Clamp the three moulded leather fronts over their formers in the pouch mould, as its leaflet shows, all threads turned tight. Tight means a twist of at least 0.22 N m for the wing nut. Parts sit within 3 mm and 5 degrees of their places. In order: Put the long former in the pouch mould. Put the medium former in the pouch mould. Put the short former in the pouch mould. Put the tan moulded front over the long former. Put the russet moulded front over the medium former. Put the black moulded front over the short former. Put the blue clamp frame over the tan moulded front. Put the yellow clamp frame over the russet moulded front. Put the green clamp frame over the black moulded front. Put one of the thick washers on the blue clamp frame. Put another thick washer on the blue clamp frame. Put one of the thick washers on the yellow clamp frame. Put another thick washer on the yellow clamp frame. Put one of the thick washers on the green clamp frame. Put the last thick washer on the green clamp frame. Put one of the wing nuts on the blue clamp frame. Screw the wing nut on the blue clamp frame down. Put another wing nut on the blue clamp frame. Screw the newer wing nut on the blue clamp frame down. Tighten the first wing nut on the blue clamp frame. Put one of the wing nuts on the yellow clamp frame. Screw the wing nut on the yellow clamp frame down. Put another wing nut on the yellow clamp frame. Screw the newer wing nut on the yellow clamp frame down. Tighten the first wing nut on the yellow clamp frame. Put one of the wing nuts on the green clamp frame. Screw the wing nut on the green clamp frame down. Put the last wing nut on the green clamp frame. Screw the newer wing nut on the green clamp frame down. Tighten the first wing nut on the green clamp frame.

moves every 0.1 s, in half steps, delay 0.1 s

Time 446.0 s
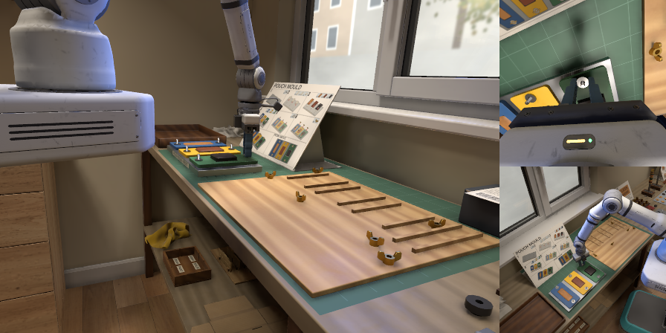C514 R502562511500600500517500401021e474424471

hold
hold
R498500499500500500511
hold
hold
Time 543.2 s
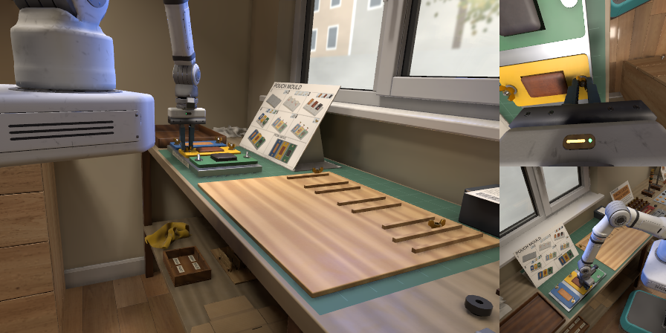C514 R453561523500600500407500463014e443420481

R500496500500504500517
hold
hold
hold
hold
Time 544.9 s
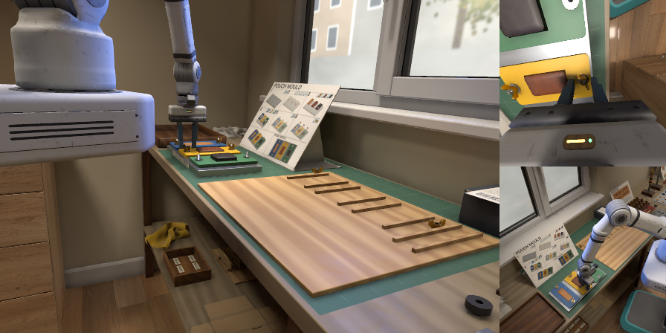C514 R454557523500600500407500463032e443418480

R560476481500444500500
R573490481500434500500
R576496480500432500500
R574498479500432500500
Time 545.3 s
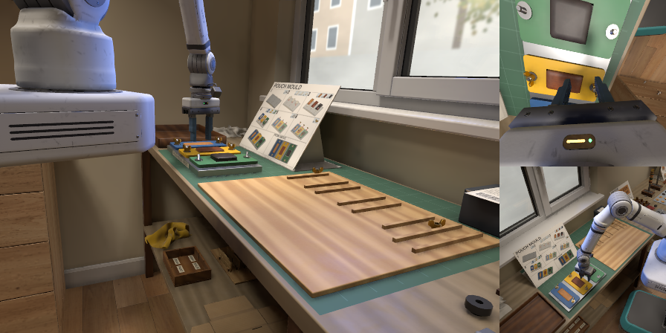C514 R467552519500600501429500430045e450413475

R574500479498432499500
R574500479498432499500
R574498479500432500500
R574498479500432500500
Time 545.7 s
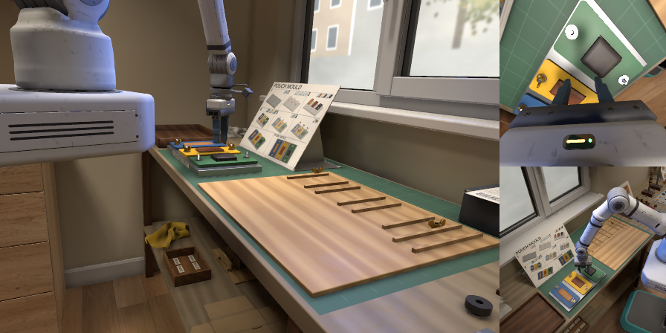C514 R481552516500600500465500406045e459414472

R574500479501430498500
R574500479501430498500
R576498478498432499500
R576498478498432499500
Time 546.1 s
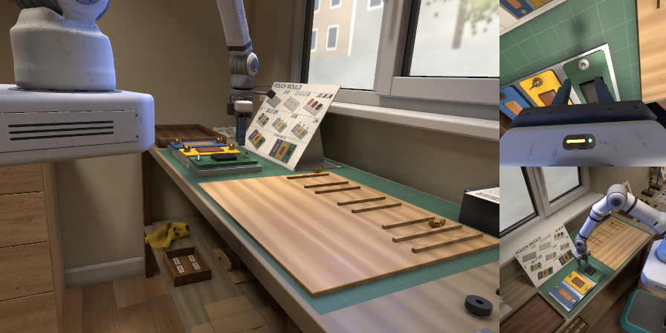C514 R496552511499600501515501401045e469415468

R574500479500432500500
R574500479500432500500
R574500479500432497500
R573500478500432497500
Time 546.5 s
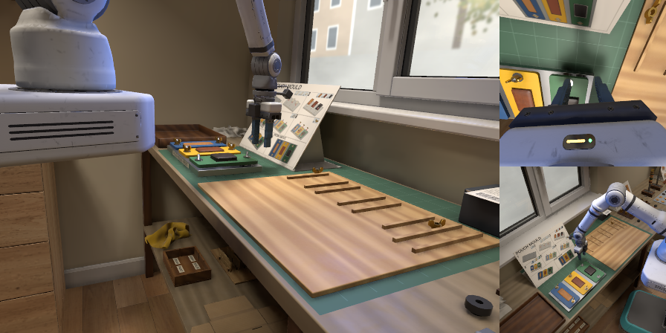C514 R512552507499600500560501420045e478418464

R573500478500432500500
R574498479500432500500
R574500479500432500500
R574500479498432499500
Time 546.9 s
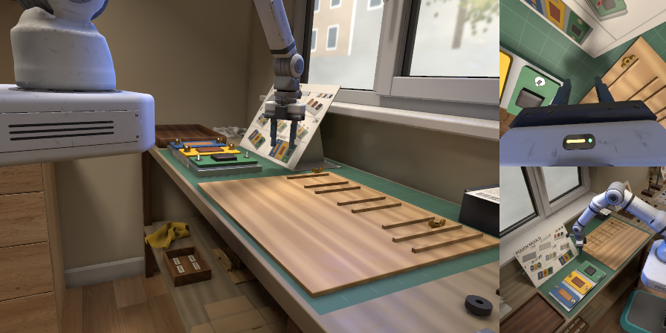C514 R529552501499600500593501464045e486422460

R574500479498432499500
R574504479501430498500
R572510479501434498500
R559522482500446500500
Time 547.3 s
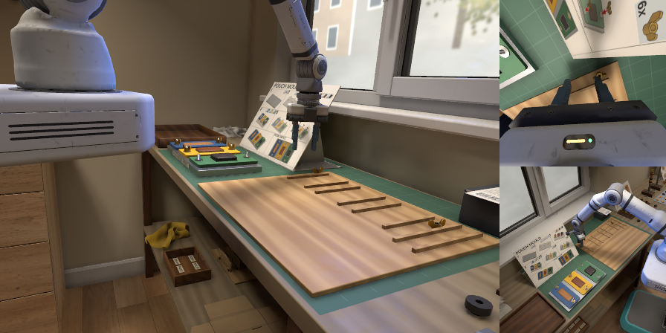C514 R545553497499600500599501513045e493427456

R544528489500460500500
R523520493500478500500
hold
R500498500
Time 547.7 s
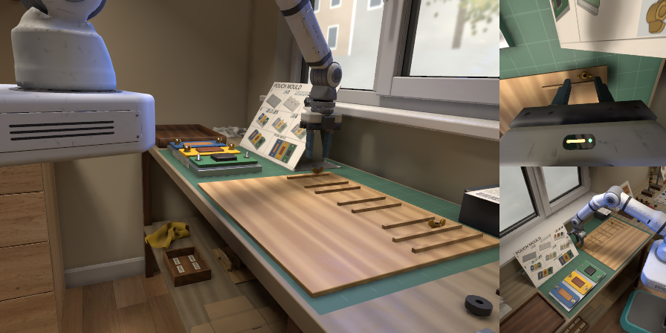C514 R553557495499600500593501537045e499435454

R499500502500500497500
hold
R500500500500500500500
hold
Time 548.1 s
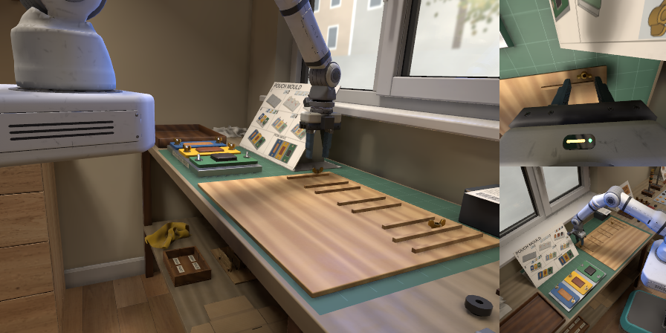C514 R553557495500600500593500537045e499435454

hold
R504518498
R508536496
R508544496
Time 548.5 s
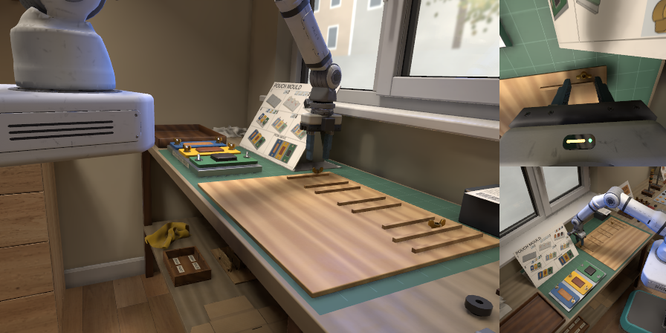C514 R553560494500600500593500537045e499436454

R504538498
R498528499
R500518500
R500510500
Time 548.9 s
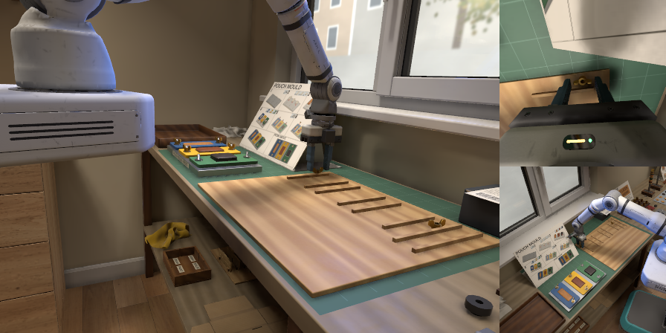C514 R554567494500600500593501537045e501442455

hold
hold
R498498499500500500460
R500500500500500500460
R500500500500500500460
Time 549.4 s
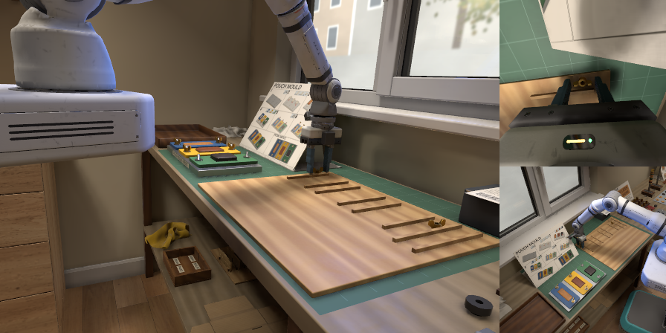C514 R554568494500600500593500537045e501443455

R500500500500500500464
hold
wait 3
R498466499500506500500
R491432498500514500500
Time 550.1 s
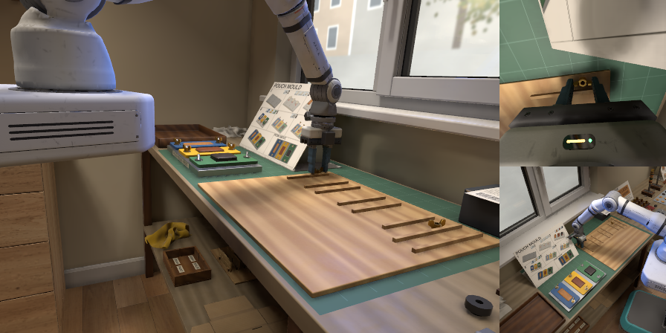C514 R554568494500600500593501537035e501443455

R466414499500536500500
R434424500500558500500
R408448502500568500500
R392472500499570502500
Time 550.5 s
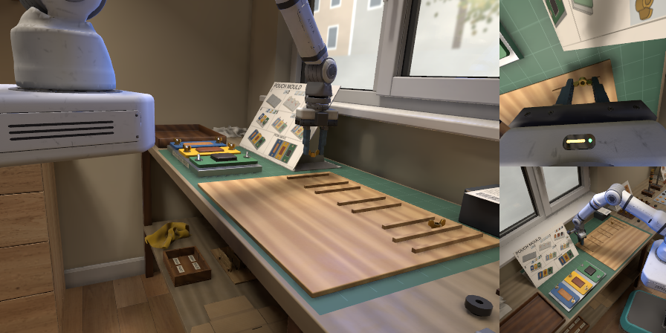C514 R547553494500600500599500513035e495428454

R386490500500570503500
R386498500502572501500
R384500499500572500500
R384500499499570502500
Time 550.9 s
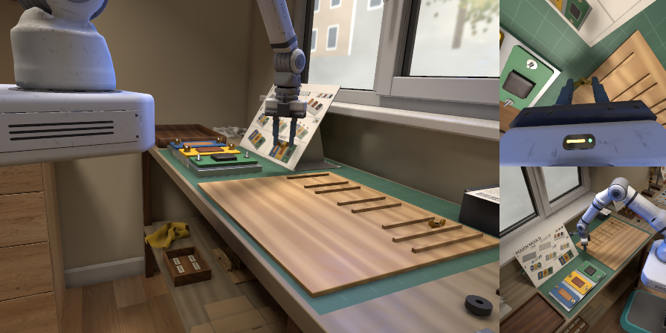C514 R524550494500600500593500462035e484416456

R384500499500570503500
R386500500502572501500
R386500500500572500500
R383500501499572502500
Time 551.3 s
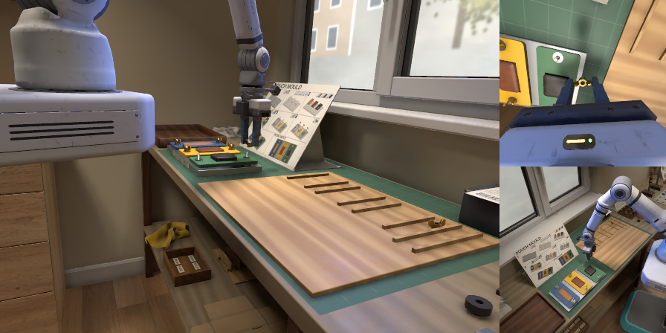C514 R500550494500600500562500421035e472409460

R384500499500572503500
R389500500502568501500
R406502501502554501500
R429504501502538501500
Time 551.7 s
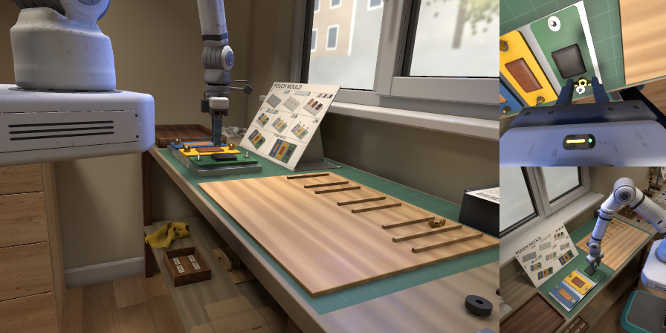C514 R476550494500600500516500401035e459404464

R463504499499520502500
R487502497
hold
hold
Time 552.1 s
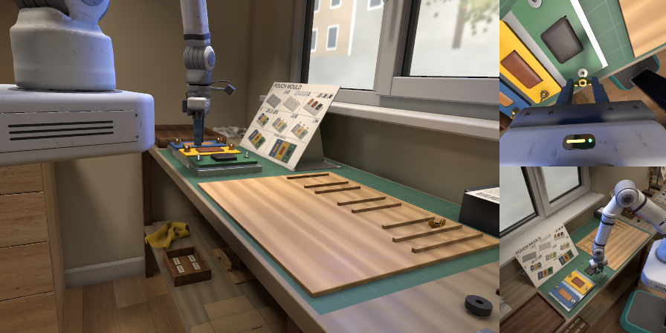C514 R466550495500600500498500400035e454404466

R500510500
R500520500
R500526503
R500526503
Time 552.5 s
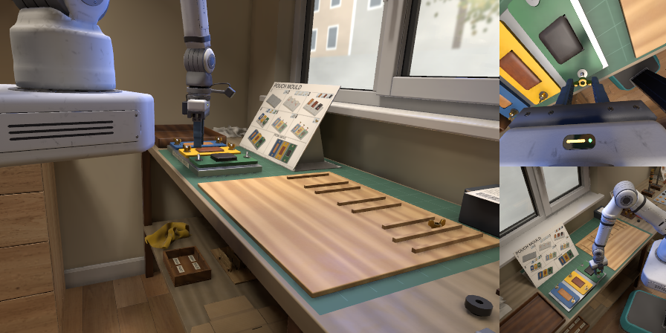C514 R466552494500600500498500400035e454406467

R500524500
R500520500
R500518500
R500518500503504500500
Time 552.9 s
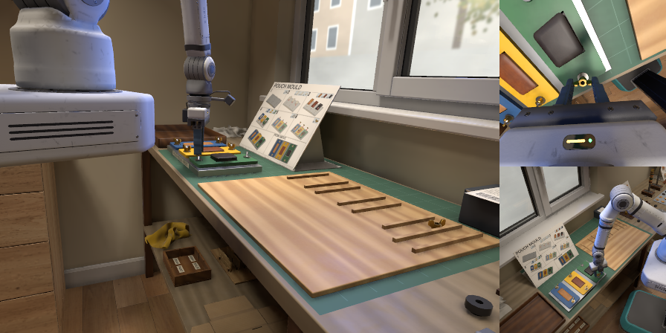C514 R466558495500600500498500400035e455410470

R500512500503530500500
R503506500500556500500
R501506498500570500500
R501506498500568500500
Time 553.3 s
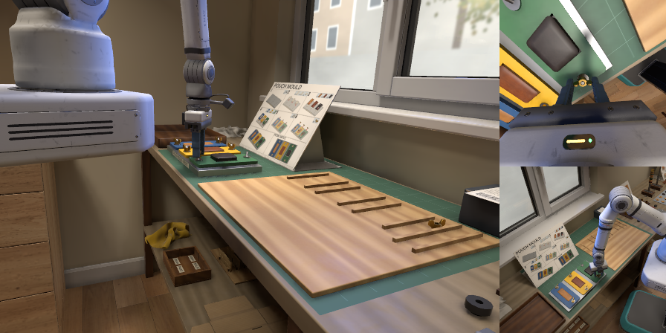C514 R466559495500600501478501402035e456411471

R501506498500544500500
hold
hold
hold
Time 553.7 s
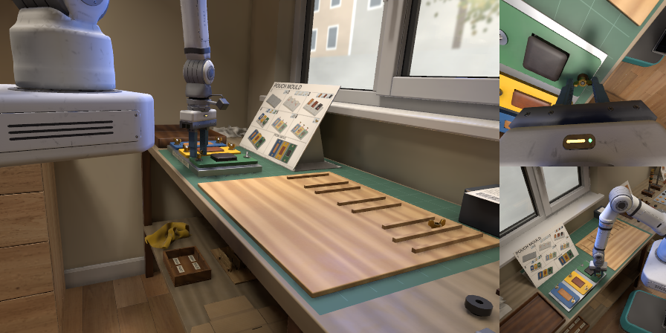C514 R466559495500600501449501414035e456411471

R501506498500500500510
R501506498500500500509
hold
hold
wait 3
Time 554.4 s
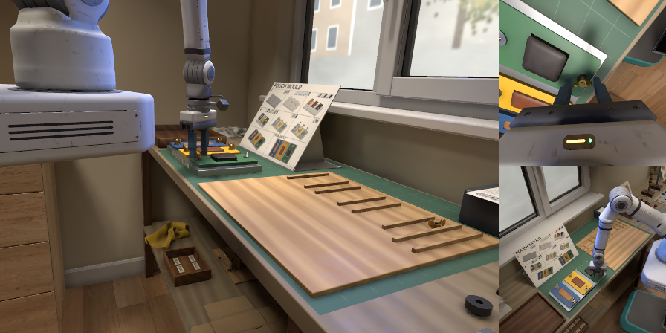C514 R466560495500600501449500414044e456411471

hold
R500498500500478500500
R500500500500438500500
R500500500500408500500
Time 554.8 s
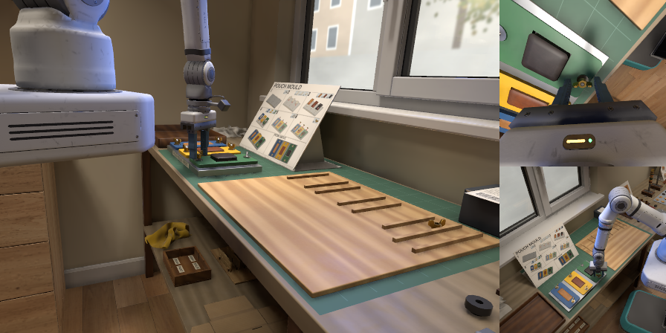C514 R466560495500600501459500409044e456412471

R500500500500398500500
R500500500500396500500
R500500500500396500500
R500500500500396500500
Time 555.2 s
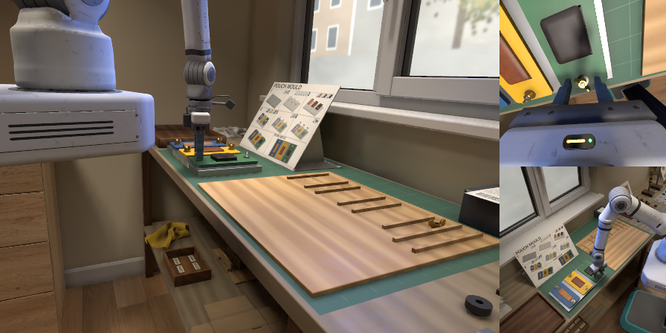C514 R466560495499600500531501405044e456412471

R500498500500396500500
R500500500500396500500
R500500500501396498500
R492494494501412498500
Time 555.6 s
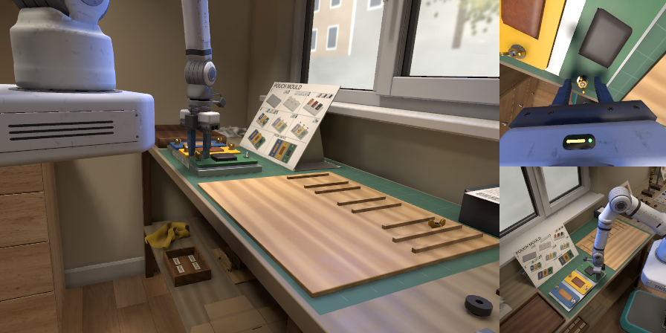C514 R466560495499600500588501452044e456412471

R478482486498436499500
R477480484498462499500
R486488489
hold
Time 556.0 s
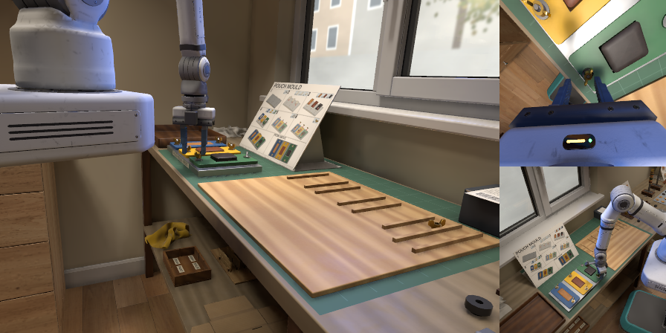C514 R463557492500600500600500491044e454409470

hold
hold
R489500491
R477500484
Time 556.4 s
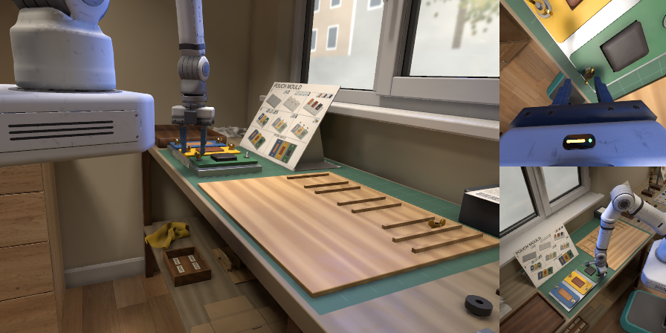C514 R463557492500600500600500491044e453408470

R469500491
R471500505
R474500520
R481500534
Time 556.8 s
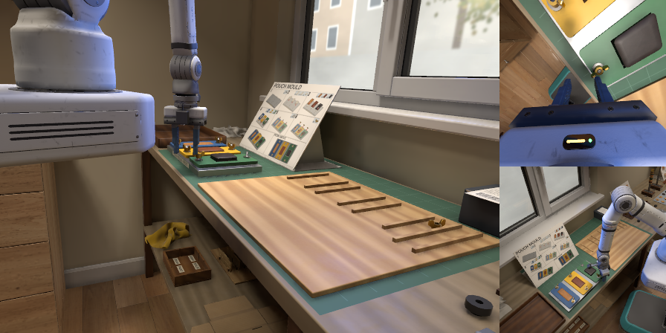C514 R458557491500600500600500491044e450408471

R497500540
R510500543
R521500534502498501500
R528500519
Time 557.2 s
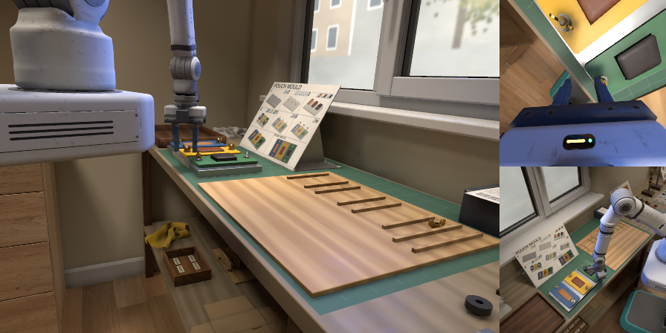C514 R456557498500600499600500491043e448409473

R531500499
R530500488
R524500473
R512500461
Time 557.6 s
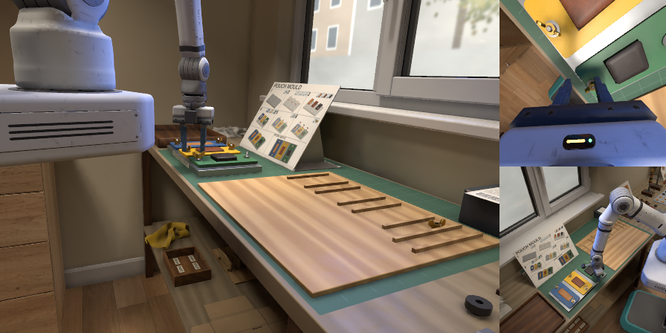C514 R462557499499600500600501491043e452410472

R496500456
R483500459
R472500474
R470500490
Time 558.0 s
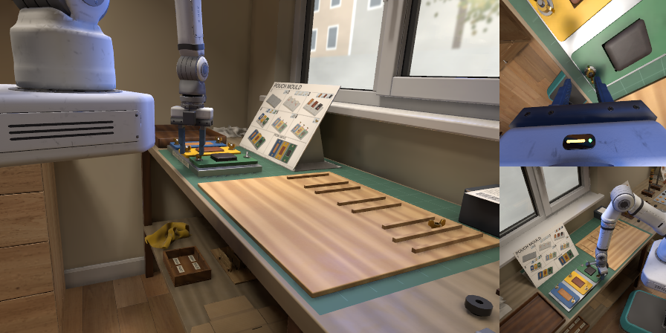C514 R462557492499600500600501492044e453408470

R469500507
R473500522
R483500535
R497500540
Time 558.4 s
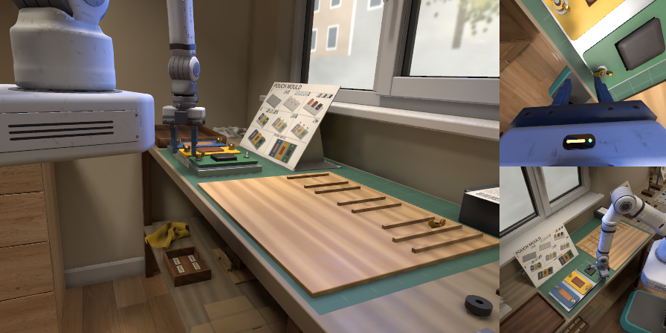C514 R456557493500600500600500491044e449408472

R511500541
R523500533
R529500515
R531500499
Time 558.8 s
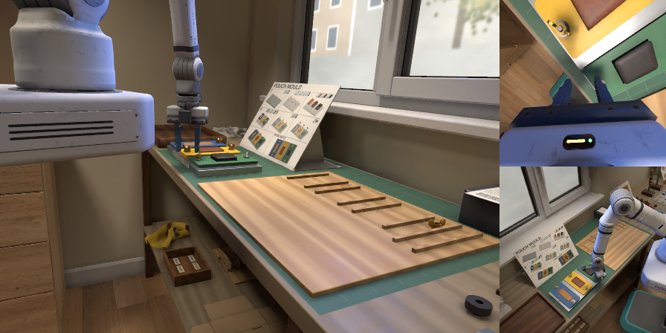C514 R458558500500600500600500491043e449410473

R529500485
R522500472
R508500461
R494500455
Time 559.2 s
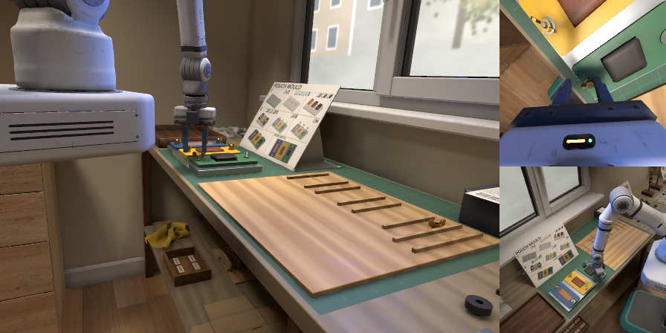C514 R463558498499600500600501491043e453410472

R482500461
R474500475
R469500491
R468500508
